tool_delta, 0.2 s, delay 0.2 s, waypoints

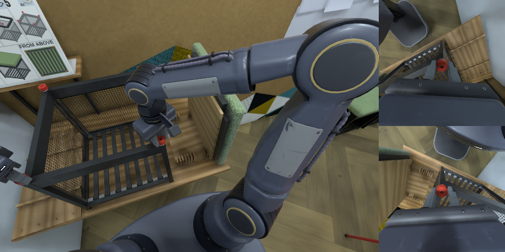R -91 473 284, 0 100 0, -69 0 -73, 29. L -466 474 157, 0 100 0, -97 0 25, 29. Base. Camera 881, 0 82 58, 100 0 0

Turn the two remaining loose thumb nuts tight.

R500500500500500598495 L500501500500500594495 B500500500
